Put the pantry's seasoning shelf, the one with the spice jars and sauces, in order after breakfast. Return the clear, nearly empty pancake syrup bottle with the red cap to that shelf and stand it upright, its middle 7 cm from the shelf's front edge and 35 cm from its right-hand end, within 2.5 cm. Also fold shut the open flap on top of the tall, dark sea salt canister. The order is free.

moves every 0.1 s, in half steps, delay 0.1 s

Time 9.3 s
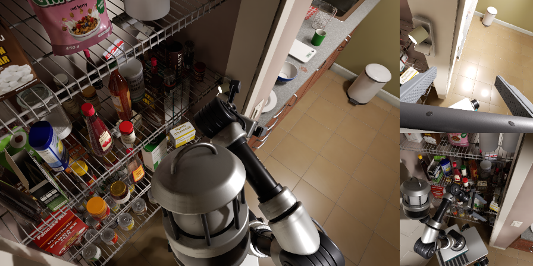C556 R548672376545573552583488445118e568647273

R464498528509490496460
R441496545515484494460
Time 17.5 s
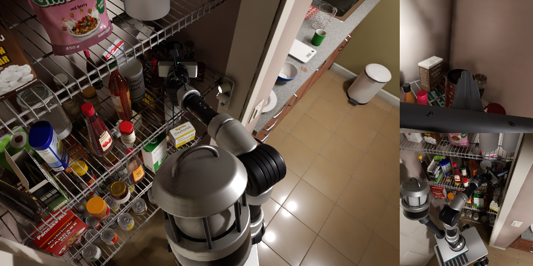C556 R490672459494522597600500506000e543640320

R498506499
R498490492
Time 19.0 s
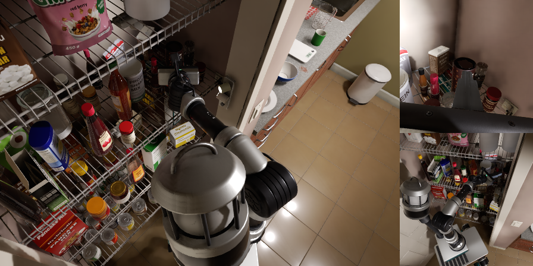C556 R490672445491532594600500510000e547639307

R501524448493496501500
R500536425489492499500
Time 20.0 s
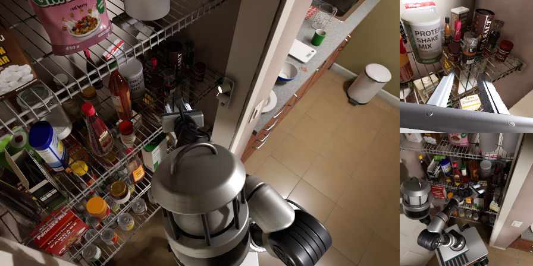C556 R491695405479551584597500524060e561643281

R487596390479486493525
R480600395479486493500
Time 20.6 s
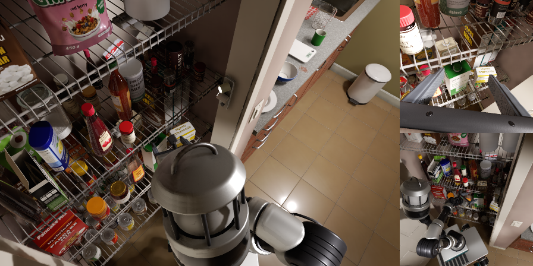C556 R484723377473566570593500536096e569645277

R425612454489486496500
R421614466490488497500
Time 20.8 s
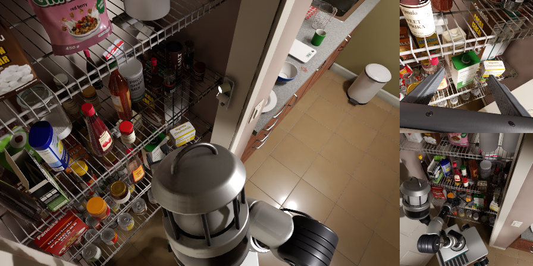C556 R477732373471568567592499540096e562643281

R420614472492490498500
R419614476495490497500
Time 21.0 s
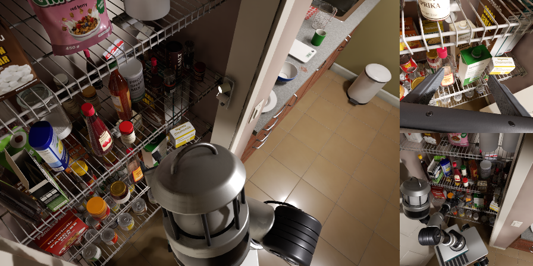C556 R472739371470570566591499542096e558642283

R421604482496490500500
R425588484498492504500
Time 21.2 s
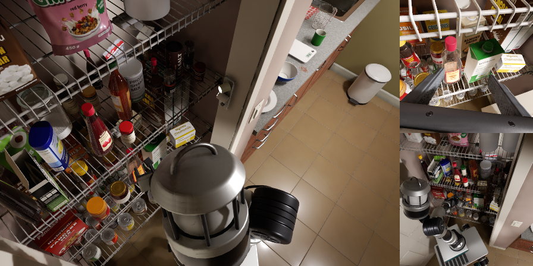C556 R466749369470571564590498544096e548640293

R438564489499494506500
R457544490500496504500
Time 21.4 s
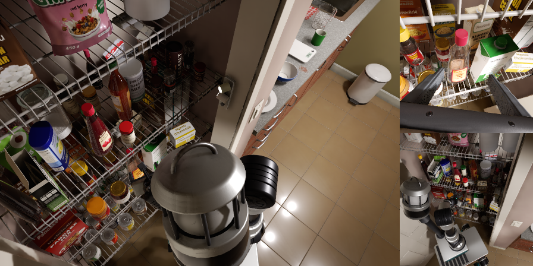C556 R460757368468571563589499546096e541639311

R478524495
hold
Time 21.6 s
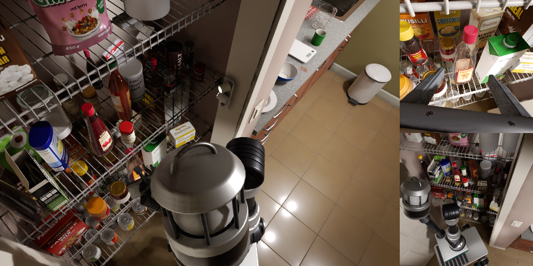C556 R456761367467571562588500547096e535642325

hold
hold
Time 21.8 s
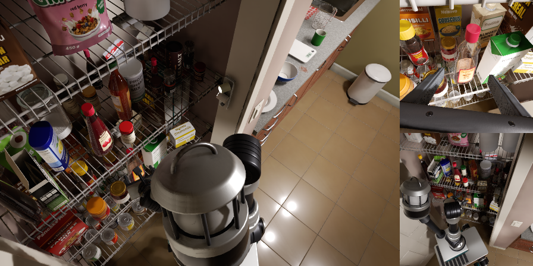C556 R456761367467571562588500547096e535642326

hold
R500508504500496500500
R497518510500492500500
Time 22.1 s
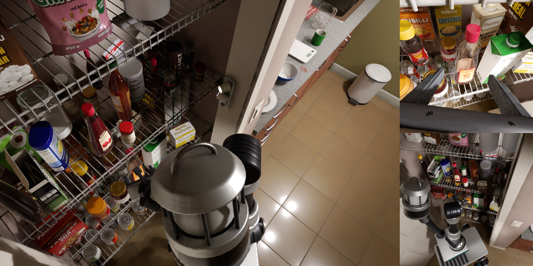C556 R456761367467571562588500547096e535642326

R494536519500484500500
R489554528500476500500
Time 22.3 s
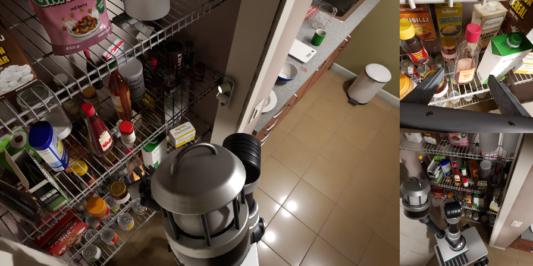C556 R455762368465571562587500549096e534643327

R486570538500468500500
R483580543500464500500
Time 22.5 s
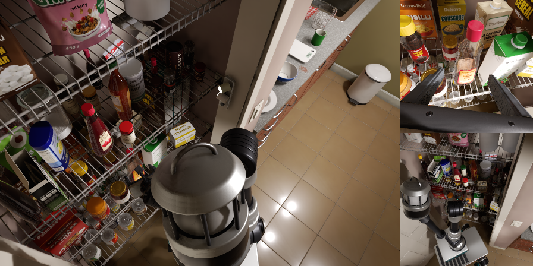C556 R455766370462571560584500554096e533645333

R480580544500466500500
R478574540500470500500
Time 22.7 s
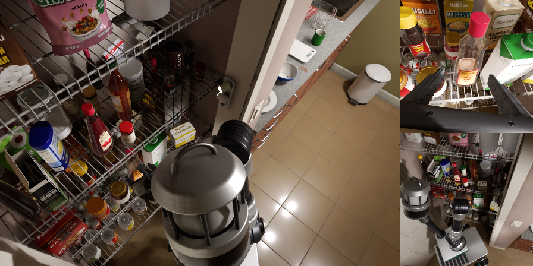C556 R453773374456571555578500562096e532649343

R474558536500476500500
R472544535500484500500
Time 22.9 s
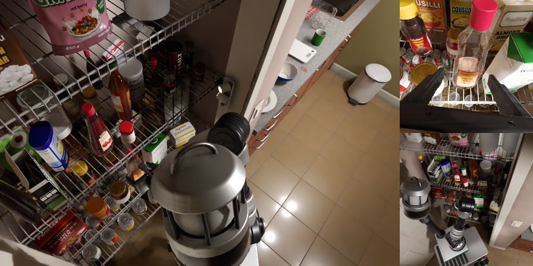C556 R451780378451571551572500569096e531654353

R470530534
R469522531
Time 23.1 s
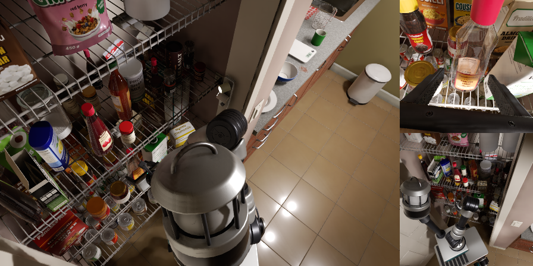C556 R449784381448571548568500573096e531659359

R469516528
R474514522
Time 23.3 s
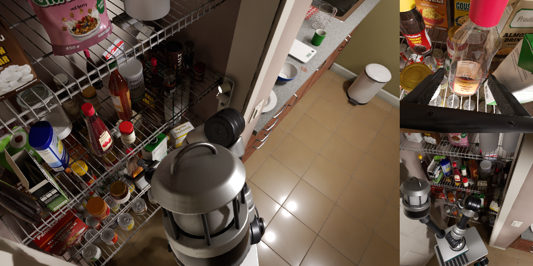C556 R446786384448571547567500574096e530661362

R479510518
R486506513
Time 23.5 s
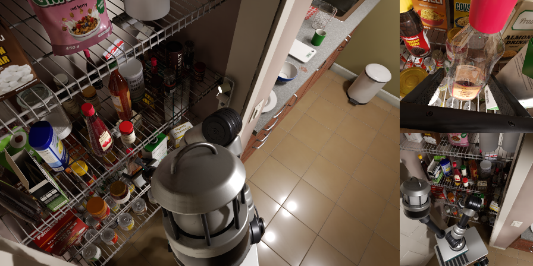C556 R444787386448571547567500574096e528663364

hold
hold
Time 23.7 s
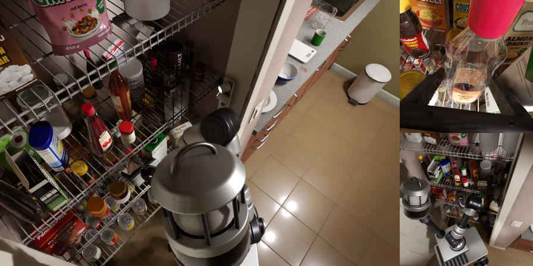C556 R442788387448571547567500574096e527665365

hold
R500500500500500500496
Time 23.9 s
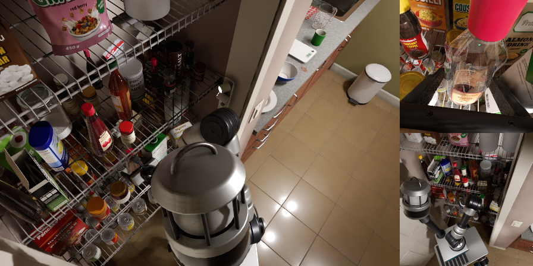C556 R442788387448571547567500574096e527665365

hold
R500500500500500500496
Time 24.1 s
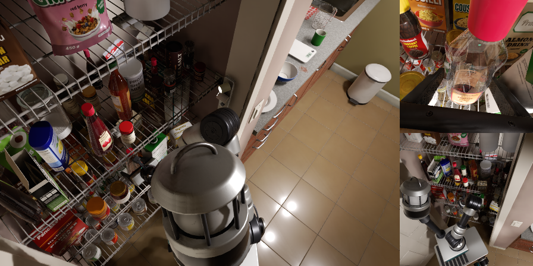C556 R442788387448571547567500574092e527665365

R497500501500500500496
R497500501500500500496
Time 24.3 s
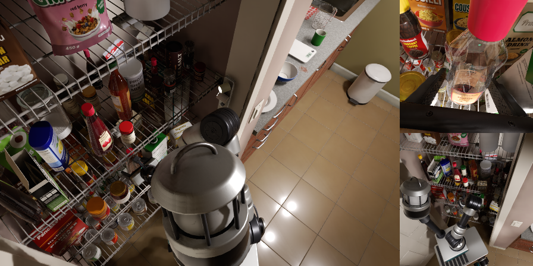C556 R442788387448571547567500574088e527665365

R500500500500500500496
R501500498500498500496
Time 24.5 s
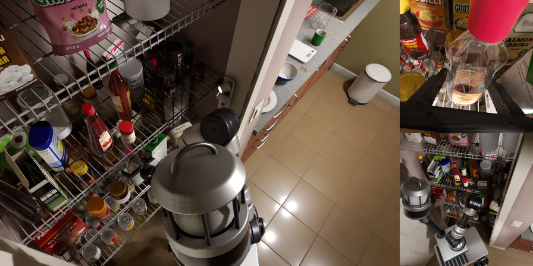C556 R442788387448571547567500574085e527665365

R501500498499498502496
R500500500499500502496
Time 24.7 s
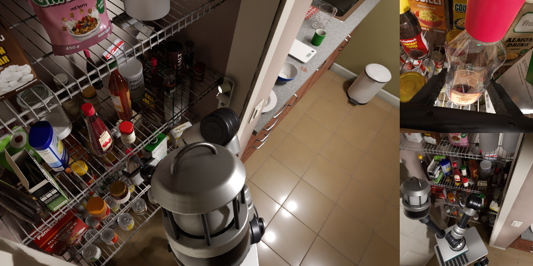C556 R442788387448571547567500574081e527665365

hold
R500502500500500500496
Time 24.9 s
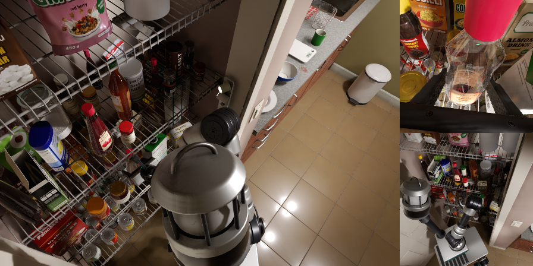C556 R442788387447571547567500575079e528665365

R500502500500500500496
R500502500500500500505
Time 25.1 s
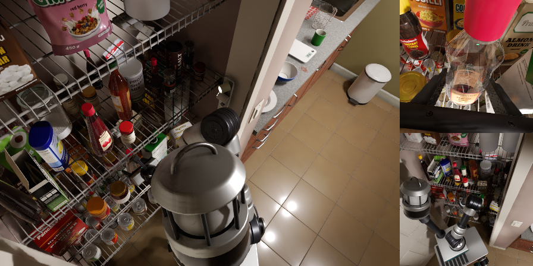C556 R442788387447571547567500575077e527665365

hold
hold
R500502500500500500505
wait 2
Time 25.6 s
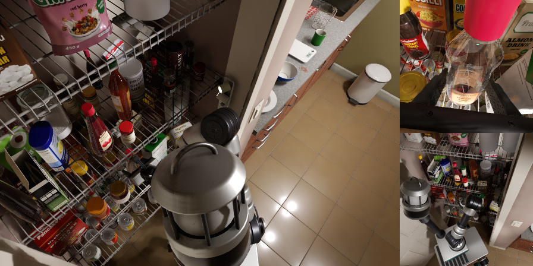C556 R442788387447571547567500575076e527665365

R501498498
R505494496
R513486489
R522478480
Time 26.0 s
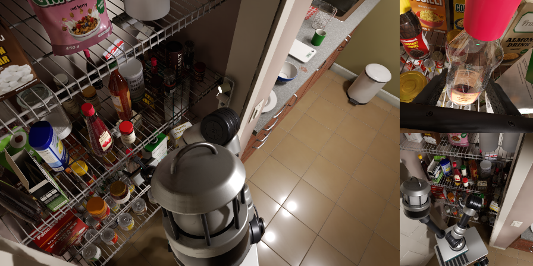C556 R442788387447571547567500575076e528665365

R532474463500504500500
R539472446500510500500
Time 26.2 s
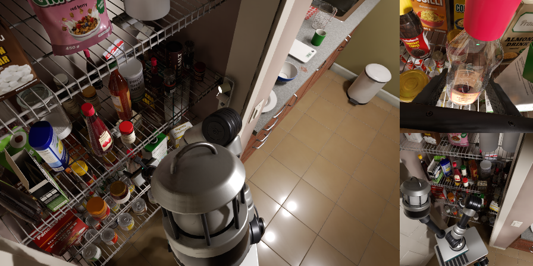C556 R444786386447571547567500575076e529663363

R537468432500520500500
R536462422499528497500
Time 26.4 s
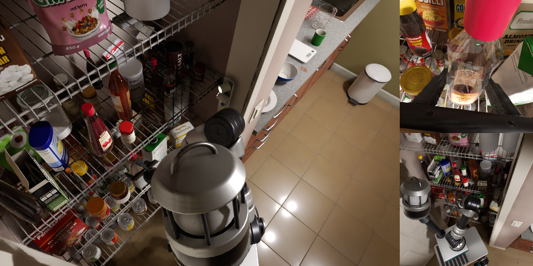C556 R447784382448571548568500573076e530660360

R534452421499536497500
R537440424500542500500
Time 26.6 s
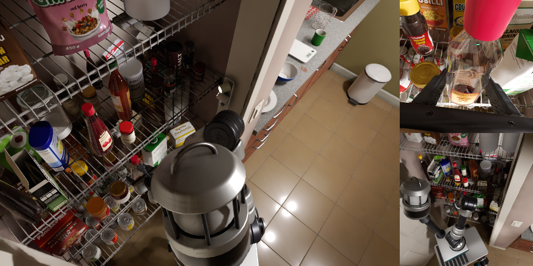C556 R451780373454571553575500566076e527653349

R543422439500542500500
R550408454502540501500
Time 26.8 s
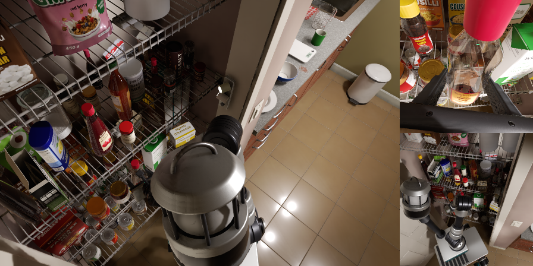C556 R454775367461571558583500556076e527649340

R556396473502536501500
R557392488502532501500
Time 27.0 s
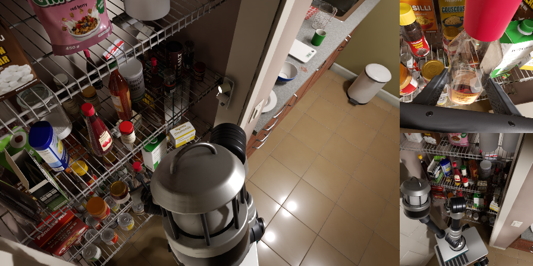C556 R458767364468571562589500546076e533643327

R554390502500526500500
R551386512500520500500e590492294
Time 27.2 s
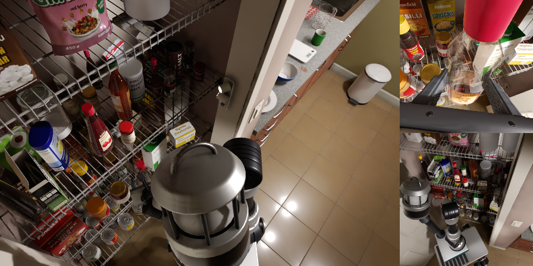C556 R462760363472571565592500540076e537641319

R546382521502512501500e590510323
R545376527501508503500
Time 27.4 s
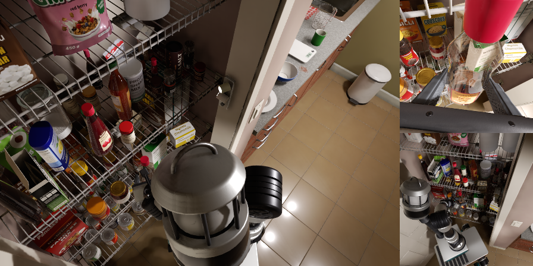C556 R467751364478571566594499533076e544639300

R547376535501502503500
R546376541501498503500
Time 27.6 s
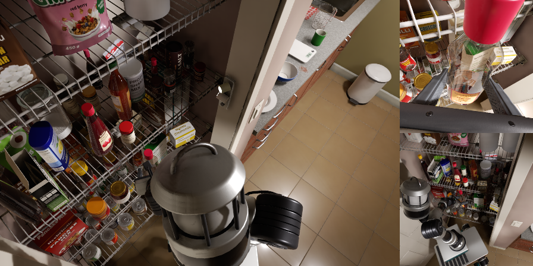C556 R471741366479571567595499531076e552641288

R545380547502490501500
R542380553502484501500
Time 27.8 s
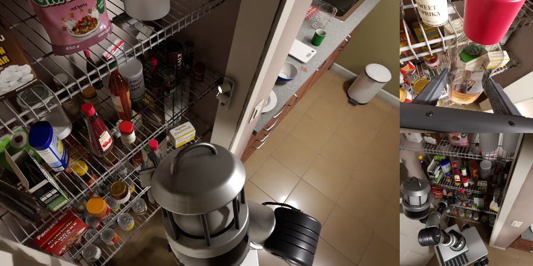C556 R475730369478571567595500531076e560642282

R540382556502478501500
R538384560502474501500
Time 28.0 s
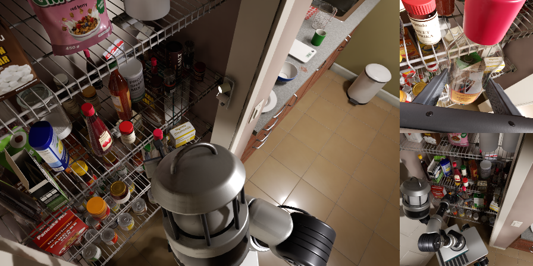C556 R479720373475571566594500535076e567644280

R536386563503470499500
R535386565503466499500
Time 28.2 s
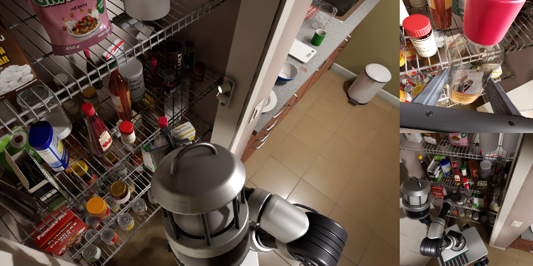C556 R482710378470571564591501542076e573645281

R533392561503464499500
R531402556502464501500e560508569
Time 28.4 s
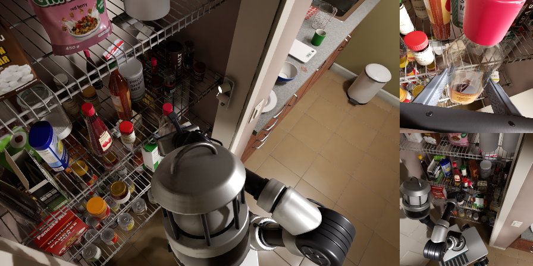C556 R485700383464571561586500550076e578646285

R523422545502470501500e555510571
R517446535500478500500e542508562
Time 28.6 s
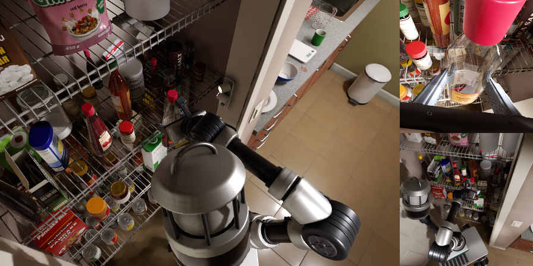C556 R487692388458571557580500560076e583646290

R509470521e522506539
R504484509e508502518
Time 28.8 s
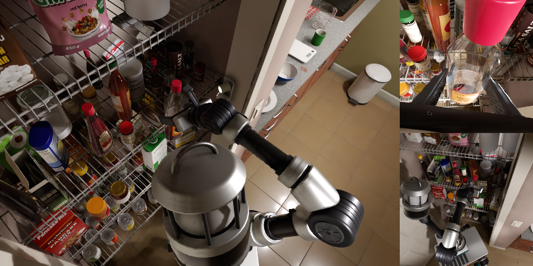C556 R489686392453571552575501566076e588647297

hold
hold
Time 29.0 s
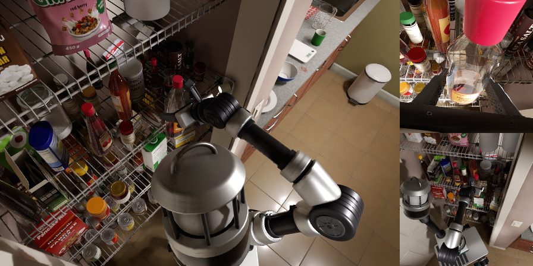C556 R490685393453571552574500567076e588647298

hold
R491500509e497498514
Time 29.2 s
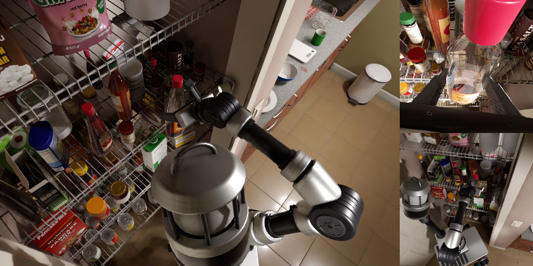C556 R490684393453571552574500567076e589647298

R479500518500498500500e490494531
R457502536e472486555
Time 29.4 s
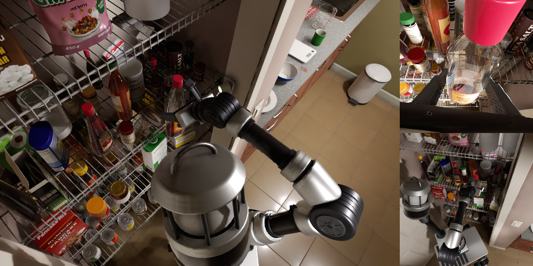C556 R489684393453571552574500567076e588647298

R440502551499500497500e453480570
R425504562499500497500e438478580
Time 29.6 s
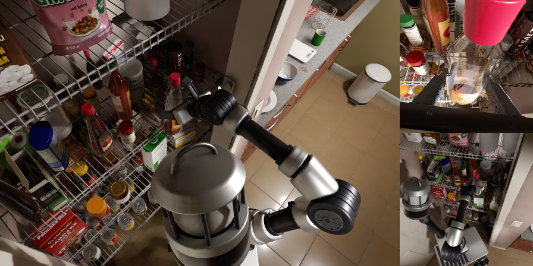C556 R487684396452571552574500568076e587646302

R421504566499500497500e429480580
R425506562498500499500e429484571
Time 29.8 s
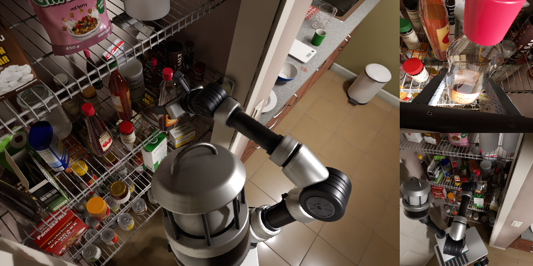C556 R481685401453572551574500567076e582644309

R435510556e436488558
R450516541e454494546
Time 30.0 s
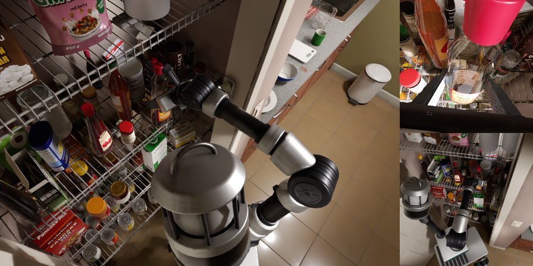C556 R474685406454573550574500568076e575643316

R469522528e475500534
R483524514501500498500e493504526
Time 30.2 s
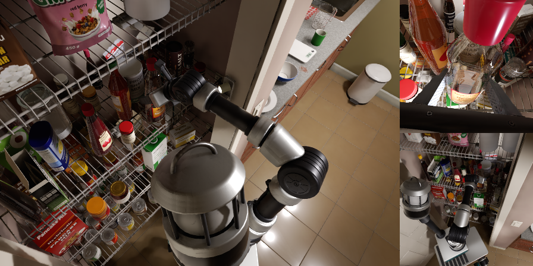C556 R469687411454573550574500567076e571642320

R494524506e503504520
R500522500e507504515
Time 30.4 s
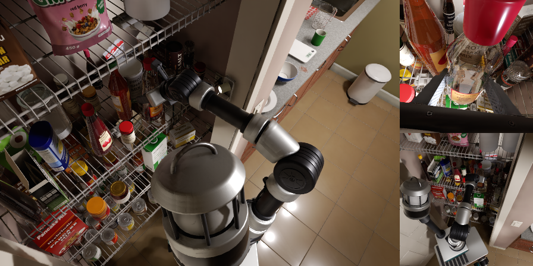C556 R467689412454573551574500567076e569642323

R500524500498500499500e508504511
Re505504507
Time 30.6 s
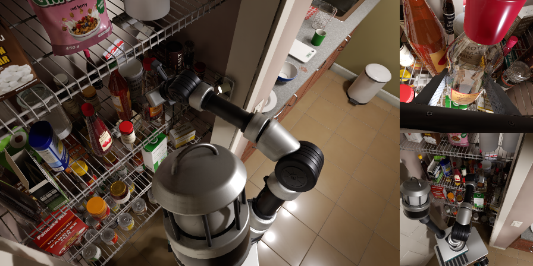C556 R467689412453572551574500567076e570643324

R500524500
hold
